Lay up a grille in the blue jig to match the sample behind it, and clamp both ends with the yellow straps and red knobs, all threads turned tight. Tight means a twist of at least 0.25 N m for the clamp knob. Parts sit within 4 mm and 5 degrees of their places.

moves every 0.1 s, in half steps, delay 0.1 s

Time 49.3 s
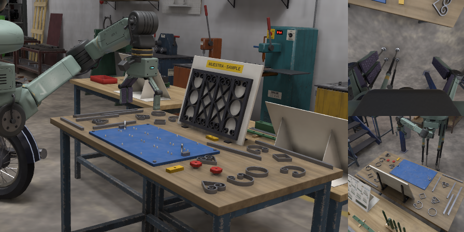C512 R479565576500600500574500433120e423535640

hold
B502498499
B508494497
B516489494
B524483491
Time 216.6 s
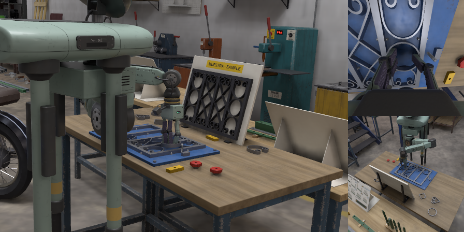C512 R504617668504600493560492420046e411553672

R500510500505500503500
R502510498508500507500
R502508498510500508500
R502508498508500507500
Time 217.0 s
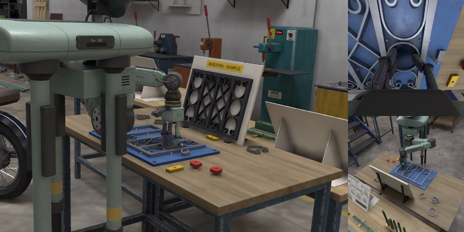C512 R504619668500600498560498420046e414551673

R500506498505500503500
hold
R500500500
hold
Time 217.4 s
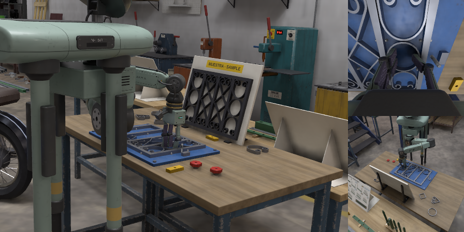C512 R504620667498600501560502420046e415550673

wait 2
R500500500500500500490
R500500500500500500490
R500500500500500500490
R500500500500500500481
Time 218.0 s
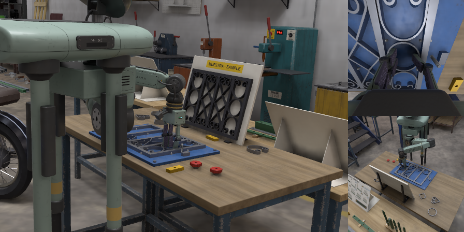C512 R504620667498600501560502420039e416551673

hold
hold
hold
hold
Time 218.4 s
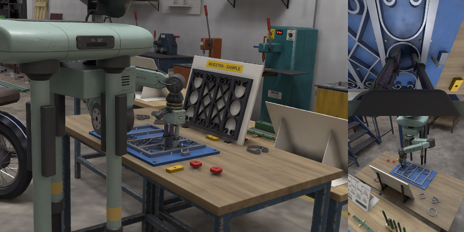C512 R504620667498600501560502420026e415551673

hold
hold
R500482500
R502460500e500502500
R508438498e507504505
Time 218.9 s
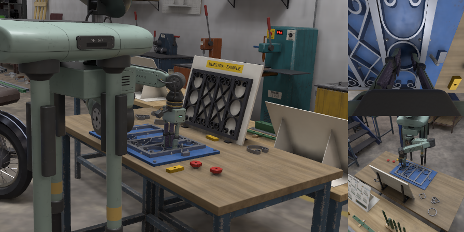C512 R504616667498600501560502420026e415550673

R522430497500498502500e526488508
R557442498503498503500e565464516
R591462496505500503500e606480534
R615480501507500505500e633504544
